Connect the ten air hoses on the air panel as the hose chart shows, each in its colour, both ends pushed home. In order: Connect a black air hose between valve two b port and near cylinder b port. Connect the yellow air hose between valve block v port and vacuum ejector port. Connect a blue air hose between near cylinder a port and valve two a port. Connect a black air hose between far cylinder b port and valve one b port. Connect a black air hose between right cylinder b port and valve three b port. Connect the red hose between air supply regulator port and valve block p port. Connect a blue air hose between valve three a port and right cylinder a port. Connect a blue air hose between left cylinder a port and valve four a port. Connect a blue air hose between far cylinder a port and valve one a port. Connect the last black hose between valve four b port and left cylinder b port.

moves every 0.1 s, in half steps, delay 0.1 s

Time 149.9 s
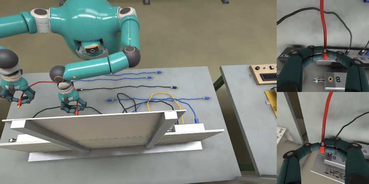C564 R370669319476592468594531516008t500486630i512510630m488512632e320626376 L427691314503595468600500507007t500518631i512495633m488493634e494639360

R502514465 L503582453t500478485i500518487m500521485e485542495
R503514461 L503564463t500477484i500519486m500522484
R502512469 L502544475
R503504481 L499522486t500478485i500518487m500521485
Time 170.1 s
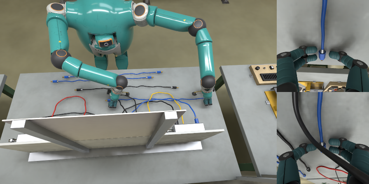C564 R463729347466594496510500400027t500477629i512521629m488522631e413651366 L616727354534594502492500600027t500523629i512479630m488479630e583648421

Ri500501502 Lt500495500i500503501m500504500
Li500504501m500505500
Ri500501503 Lt500495500
Lt500497500i500504501m500505500
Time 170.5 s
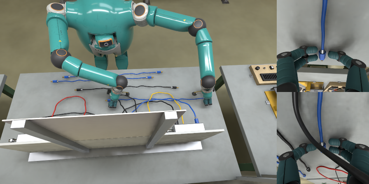C564 R463729347466594496510500401027t500477629i512521629m488522631e413651366 L616727354534594502492501600021t500520629i512481629m488482630e583648421

Lt500497500i500504501m500505500
Ri500502503 Lm500505500
Lt500497500i500504501m500505500
Ri500502503 Lt500502500m500499500
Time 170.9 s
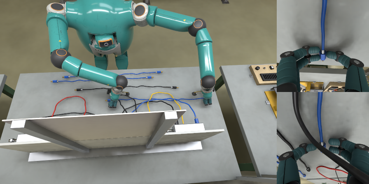C564 R463728347466594496510499401027t500477629i512521630m488522631e413650366 L616727354534594502492501600013t500516629i512486629m488487631e583648421

Lt500502500i500504501m500499500
Lt500500499i500499501m500501499
Ri500503503 Lt500492496i500503498m500507497
Lt500485491i500508495m500513493
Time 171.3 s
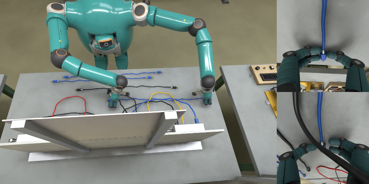C564 R463728347466594496510499401027t500477629i512521630m488522631e413650366 L616727354534594502492501600012t500517629i512489630m488487631e583648421

Lt500481488i500513492m500516490
Lt500485491i500510495m500514493
Lt500487492i500508496m500512494
Lm500513494
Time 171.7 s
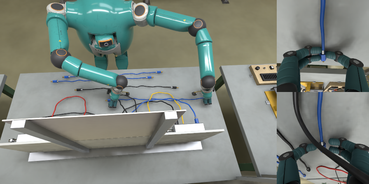C564 R463728347466594496510499401027t500477629i512521630m488522631e413650366 L616727354534594502492500600008t500515629i512490628m488488630e583648421

Ri500503504 Lt500485490i500510495m500514493
Lt500482488i500512494m500517491
R500498502i500504504 Lt500481487i500513493
R498490502 Lm500518490
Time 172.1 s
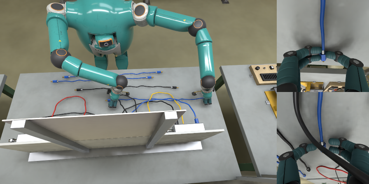C564 R463728347467594496510499401027t500477629i512521631m488522631e413650366 L616727354534594503492500600008t500515629i512490629m488488631e583648421

R498476500 Li500513493
R500460498i500500499
R502452500i500498497
R502454500i500497497
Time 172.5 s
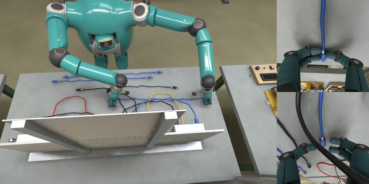C564 R463723347466594497510500401028t500477629i512524634m488522631e412648366 L616727354534594503492500600008t500514630i512491629m488488631e583648421

R500466500
R500480500
R500492500
R500498500
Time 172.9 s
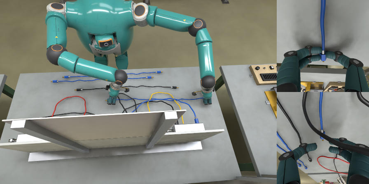C564 R463716347466594497510500401027t500477629i512522631m488522631e412644366 L616727354534594503492500600008t500514630i512491629m488488631e583648421

hold
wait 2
R500508500
R500518500500498500500
R500532500
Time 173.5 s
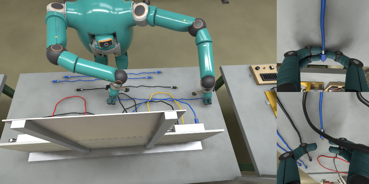C564 R463716347466594497510500401027t500477629i512522631m488522631e412644366 L616727354534594503492500600008t500514630i512491629m488488631e583648421

R502544502
R502546502
R500542500
R500532500
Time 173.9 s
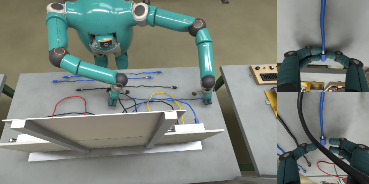C564 R463724347466594496511500401027t500477629i512522631m488522631e413649366 L616727354534594503492500600008t500514630i512491629m488488631e583648421

R500520500e504506501
R502508498e504498501
hold
R500504500i500501501 Lt500482488i500512494m500517491
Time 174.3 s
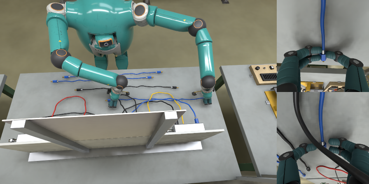C564 R463728347466594496511500401027t500477629i512521630m488522631e413651366 L616727354534594503492500600008t500514630i512491629m488488631e583647421

Lt500480486i500513493m500518490
R500502502i500502502
R500496502
R500488500i500502502
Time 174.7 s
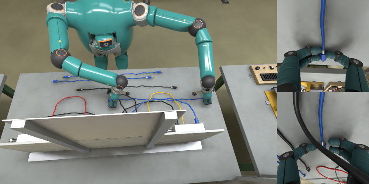C564 R463728347466594496511500401027t500478629i512521630m488522631e413651366 L616727354534594503492500600008t500514630i512491629m488488631e583648421

R500472500
R500458500i500500499
R500452500i500499499
R502454500
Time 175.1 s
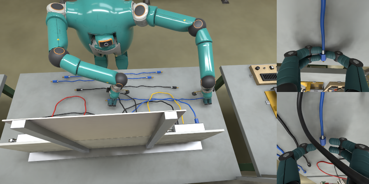C564 R463722347466594496511500401027t500478629i512522631m488522631e412648366 L616727354534594503492500600008t500514630i512491629m488488631e583648421

R500466500
R500480500
R500492500
hold
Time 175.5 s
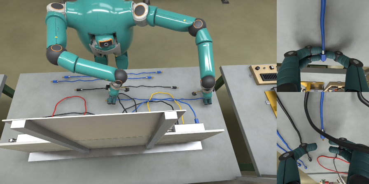C564 R463715347466594496511500401027t500478629i512522630m488522631e411644366 L616727354534594503492500600008t500514630i512491629m488488631e583648421

hold
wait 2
R500494502 L502498500
R501486506500502500500 L504488499
R501474514 L506472499t500481487
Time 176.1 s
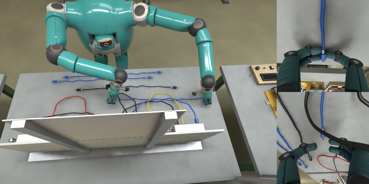C564 R463714348466594496511500401027t500478629i512522630m488522631e411643366 L616727354534594503492500600008t500514630i512491629m488488631e583647421

R503464526500504500500e497468505 L507458503t500484490i500510495m500515493
R504458542500504500500e497464505 L505462515t500485490
R502458553500506500500 L503476528
R501464551 L503488528m500515492
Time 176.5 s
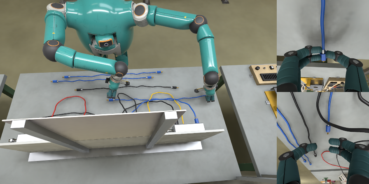C564 R463706355466594497508500400027t500478629i512522630m488522631e411638367 L617720356534594503492500600008t500514631i512490630m488489632e583645424

R504468542500504500500 L504494520
R503480528
R501488516502502502500 L500502502
R499494506
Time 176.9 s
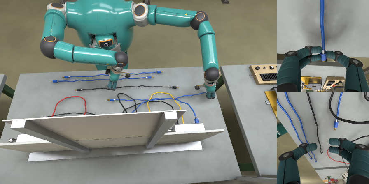C564 R464700362466594498505499400027t500478629i512522630m488522631e410633368 L618718360534594502492500600008t500514631i512490630m488489632e585643428

hold
hold
hold
B502502500
B505509500
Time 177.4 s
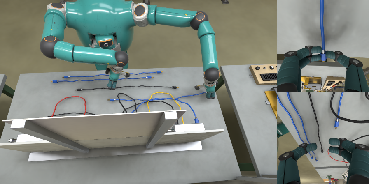C564 R464700363466594498505500400027t500478629i512522630m488522631e410633368 L618718360534594503492500600008t500514631i512490630m488489632e585643428

B510517500
B513522500
B513522500
B509516500
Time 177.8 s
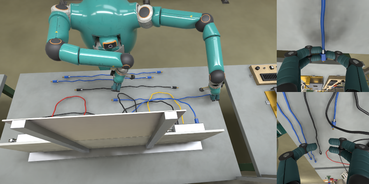C564 R472700359466594498505500400027t500478629i512522630m488522631e416633365 L626719356534594503492500600008t500514631i512490630m488489632e591643425

hold
hold
hold
hold
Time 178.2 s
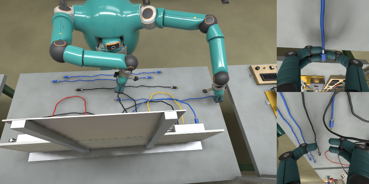C564 R474700358466594498505500400027t500478629i512522630m488522631e421633362 L628718355534594503492500600008t500514631i512490630m488489632e595643423

hold
hold
hold
hold
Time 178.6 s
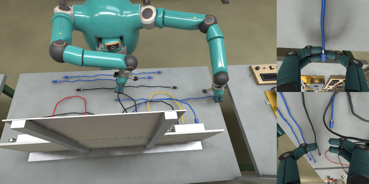C564 R474700358466594498505500400027t500478629i512522630m488522631e420633363 L628719355534594503492500600008t500514631i512490630m488489632e595643423

hold
hold
R499500492
R493502485
R481512477
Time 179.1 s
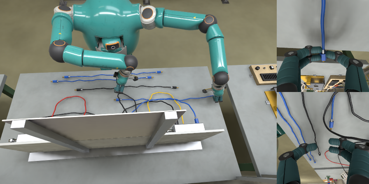C564 R474700357466594498505500400027t500478629i512522630m488522631e420633363 L628719355534594503492500600008t500514631i512490630m488489632e595643423

R472526471
R478542468
R492554467
R516548477
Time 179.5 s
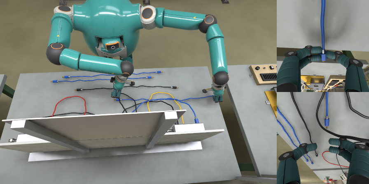C564 R470705351466594499505500400027t500478629i512522630m488522631e417636361 L628718355534594503492500600008t500514631i512490630m488489632e595643423

R532536488
R529524495
R520514498
hold
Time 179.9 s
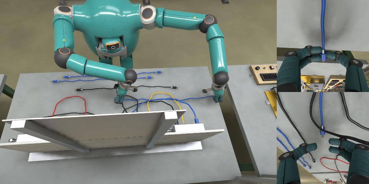C564 R474714348465594499505501400027t500478629i512522630m488522631e422643361 L628719355534594503492500600008t500514631i512490630m488489632e595643423

hold
hold
hold
hold
R502508500
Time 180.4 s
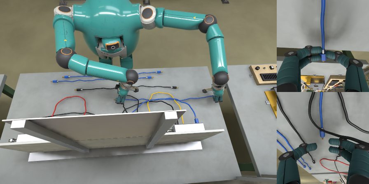C564 R476714348466594498505500400027t500478629i512522630m488522631e423643361 L628719355534594503492500600008t500514631i512490630m488489632e595643423

R502518500
R502534500
R502546502
R502550502e508522501
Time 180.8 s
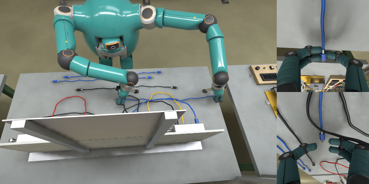C564 R476720348466594499505500400027t500478629i512522630m488522631e424646361 L628719355534594503492500600008t500514631i512490630m488489632e595643423

R502544500
R500532500
R500522500
R500510500
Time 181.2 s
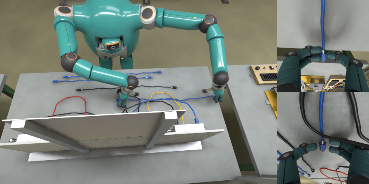C564 R476728348466594498505500400027t500478629i512522630m488522631e426650361 L628719355534594503492500600008t500514631i512490630m488489632e595643423

Ri500500501
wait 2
Rt500505500i500496501m500495500
hold
Ri500496501m500495500
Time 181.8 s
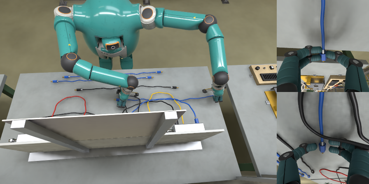C564 R476728348466594498505500400025t500479629i512521630m488521631e426651361 L628719355534594503492500600008t500514631i512490630m488489632e595643423

Rt500503500i500496501m500495500
Ri500496501m500495500
Rt500503500i500496501m500495500
Rt500503500i500496501m500495500
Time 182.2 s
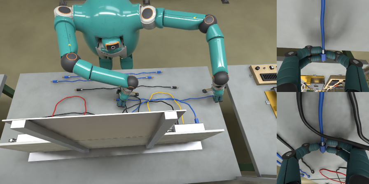C564 R476728348466594498505500400014t500483629i512516630m488515631e426651361 L628719355534594503492500600008t500514631i512490630m488489632e595643423

Rt500498500i500496501m500500499
Rt500498500i500496501m500500499
Rt500500499i500501500m500498499
Rt500508496i500496498m500493497
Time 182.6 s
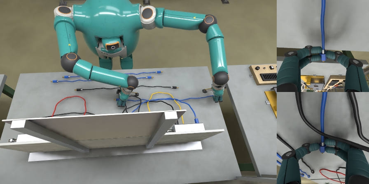C564 R476728348466594498505500400012t500483629i512511630m488513630e426651361 L628719355534594503492500600008t500514631i512490630m488489632e595643423

Rt500515492i500491495m500488494
Rt500519488i500487492m500484491
Rt500517489i500488493m500485492
Rt500514491i500491495m500487493
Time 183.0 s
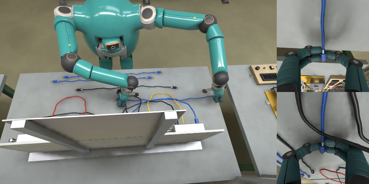C564 R476729348466594498505500400008t500485629i512510629m488512630e426651361 L628719355534594503492500600008t500514631i512490630m488489632e595643423

Ri500491496m500487494
hold
Rt500515491i500490495m500486493
Rt500517489i500488494m500485492
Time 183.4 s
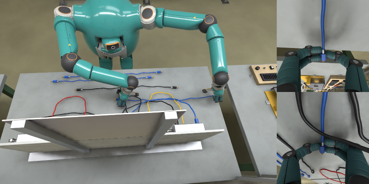C564 R476729348466594498505500400008t500485629i512510629m488512631e426651361 L628718355534594503492500600008t500514631i512490630m488489632e595643423

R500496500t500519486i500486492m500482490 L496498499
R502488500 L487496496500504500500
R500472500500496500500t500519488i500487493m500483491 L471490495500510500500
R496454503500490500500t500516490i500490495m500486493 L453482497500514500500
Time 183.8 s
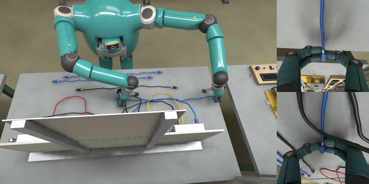C564 R476727348466594498505500400008t500485630i512509629m488512631e426650361 L627718354534594502493500600008t500514631i512490630m488489632e595643423

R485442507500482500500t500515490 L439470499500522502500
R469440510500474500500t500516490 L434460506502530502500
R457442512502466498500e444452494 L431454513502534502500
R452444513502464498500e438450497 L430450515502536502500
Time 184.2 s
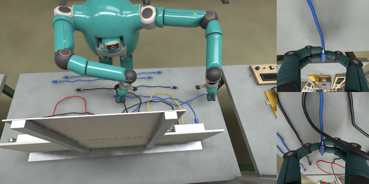C564 R473716349467594494518500402007t500486630i512509630m488512631e420643361 L615712354534594497510499600008t500514631i512490630m488489632e596639428

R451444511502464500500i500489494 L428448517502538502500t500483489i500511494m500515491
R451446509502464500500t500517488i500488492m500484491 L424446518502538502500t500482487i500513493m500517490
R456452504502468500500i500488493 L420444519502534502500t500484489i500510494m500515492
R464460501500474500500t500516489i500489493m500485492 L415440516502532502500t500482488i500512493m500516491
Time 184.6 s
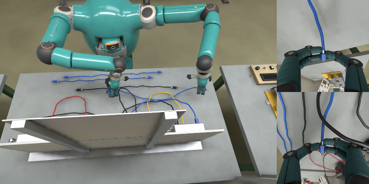C564 R462704351471595486545501411007t500486631i512509631m488512631e406633360 L599701358531594489537498593008t500514631i512491630m488489632e596634436

R471468497500480502500 L413440514502530502500t500481486i500513492m500518489
R477474494502484502500 L413440514502526502500t500479484i500515491m500519488
R480478491502486500500 L413440512502524502500
R480480490500488500500 L413440512502524502500
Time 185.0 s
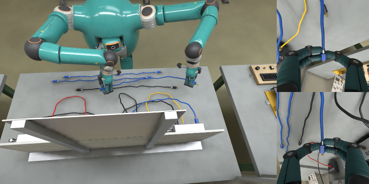C564 R456696351473595482559501419007t500486631i512509631m488512631e397629362 L580688361528595483557498582007t500514631i512491630m488489632e596632438

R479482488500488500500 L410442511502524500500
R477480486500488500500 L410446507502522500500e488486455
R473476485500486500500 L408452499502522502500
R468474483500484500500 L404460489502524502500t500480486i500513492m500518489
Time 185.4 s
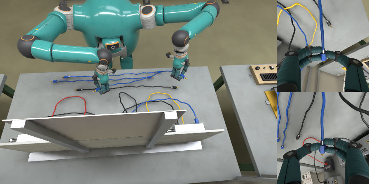C564 R451692348476595480566501425007t500486631i512509631m488512631e391627363 L560675363525595479571497570007t500514631i512491630m488489632e594630431

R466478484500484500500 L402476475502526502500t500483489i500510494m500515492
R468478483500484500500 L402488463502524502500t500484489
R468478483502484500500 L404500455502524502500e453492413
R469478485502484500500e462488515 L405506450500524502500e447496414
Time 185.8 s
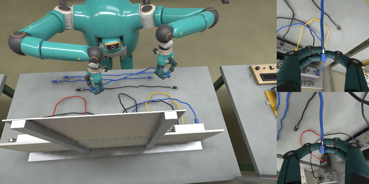C564 R444687344478595477575501434007t500486631i512509631m488512631e382625365 L539669358520595477583496556007t500514631i512491630m488489632e587628413

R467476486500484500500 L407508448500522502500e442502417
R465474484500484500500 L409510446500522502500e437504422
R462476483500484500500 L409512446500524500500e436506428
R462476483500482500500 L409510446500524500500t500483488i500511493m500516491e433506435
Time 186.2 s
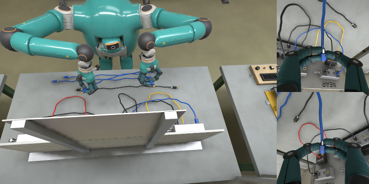C564 R437682341482595476583502444007t500486631i512509631m488512631e374623369 L518671347515596475591496541007t500514631i512491630m488489632e574628395

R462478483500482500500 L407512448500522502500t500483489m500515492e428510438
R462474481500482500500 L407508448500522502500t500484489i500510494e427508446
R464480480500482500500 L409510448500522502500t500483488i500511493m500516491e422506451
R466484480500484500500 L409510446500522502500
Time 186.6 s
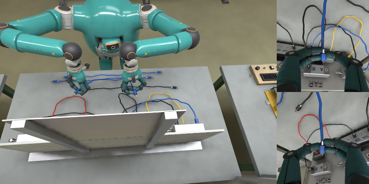C564 R429676337486595474590501456007t500486631i512509631m488512631e365622373 L498673335510596474597496524007t500514631i512491630m488489632e558629381

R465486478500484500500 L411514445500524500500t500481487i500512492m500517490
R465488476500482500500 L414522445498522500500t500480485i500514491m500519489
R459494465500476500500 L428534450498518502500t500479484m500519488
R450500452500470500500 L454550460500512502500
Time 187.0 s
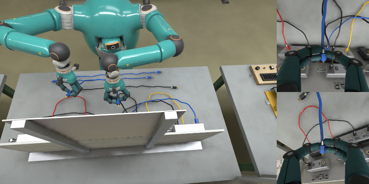C564 R421673332489596473595501468007t500486631i512509631m488512631e359623377 L478676322506596473600496507007t500514631i512491630m488489632e540632372

R444510441502466500500 L478568468500508500500
R444522431502464500500 L493582473498504500500t500480485m500518489e492538491
R449532424500464498500 L501588473t500483489i500511494m500515492
R457536421500464498500 L503590471t500483488i500511493m500516491
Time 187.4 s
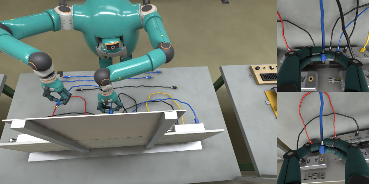C564 R410676320497596473600501492007t500486631i512509631m488512631e352628380 L472690315504596473600496501007t500514631i512491630m488489632e533640369

R466532427500472500500t500517488i500488492m500484491 L503586471t500484489i500510494m500515492
R483522442498482500500t500519486i500486491m500482490 L503570471500502500500
R495514462498490500500t500521485i500485490m500481489 L502550477
R500506480t500519486i500486491m500482490e511500492 L501530486
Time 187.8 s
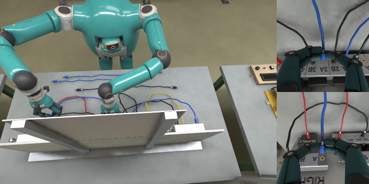C564 R403682304504596473599499513007t500486631i512509631m488512631e353634377 L472708308503596473600497500007t500514631i512491630m488489632e531650367

R500504488t500516489i500489493m500485492e509494494 L501516492
R501500494 L501508496
R502500498500498500500
hold
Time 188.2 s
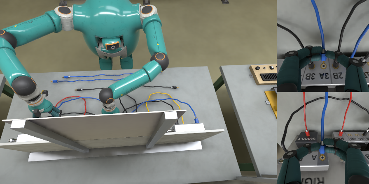C564 R403684301504596473599500515007t500486631i512509631m488512632e355634376 L473713306503596473600497500007t500514631i512491630m488489632e530653367

hold
hold
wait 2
R498498502500502500500 L501496508500498500500
R497496505 L503488516500494500500
